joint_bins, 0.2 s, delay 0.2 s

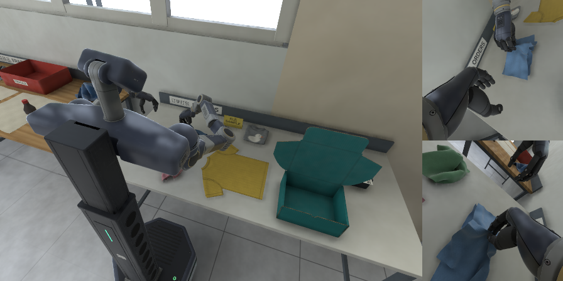R joints 14 69 -67 55 91 -73 -58, 566 6 78, 0 1 -100, 0 100 1, 0, tips 16 41 123, 20 55 124, 4 56 124, -12 53 122, -28 55 109. L joints 54 64 -59 89 75 -83 -22, 533 234 161, -1 -1 -100, -70 71 0, 55, tips 15 -12 125, 21 -82 126, 4 -82 126, -13 -83 121, -27 -84 109. Torso joints 545. Base. Camera -417 -473 923, 72 22 -66, 33 -94 4

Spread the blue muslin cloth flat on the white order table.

128 128 128 128 128 128 128 0 128 129 128 128 128 128 128 127 128 128 127 128 128 128 128 128 128 128 128 128 128 128 145 128 128 128 128 128 128 128 128 128 128 128 128 128 128 128 128 128 128 128
